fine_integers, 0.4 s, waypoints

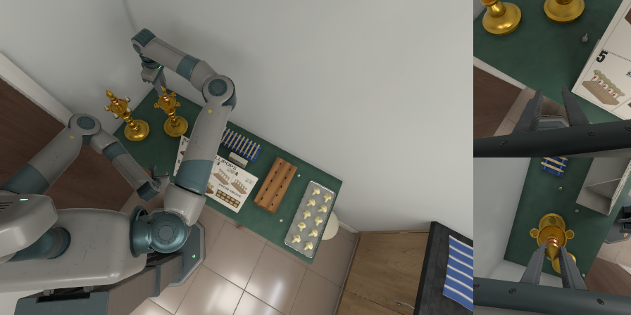R 697 -141 366, 0 0 -100, -94 35 0, 29. L 370 -88 86, 50 4 -87, 8 -100 0, 39. Base. Camera 51 -370 1227, 33 -10 -94, -6 -99 9
69655,-14113,36633,17923,-25793,-23,2879,37044,-8787,8640,-30148,-1162,-8059,3863,0,0,0

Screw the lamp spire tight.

69691,-14031,36715,17914,-25794,-46,3979,37036,-8766,8637,-30151,-1162,-8067,3863,-4,-5,1
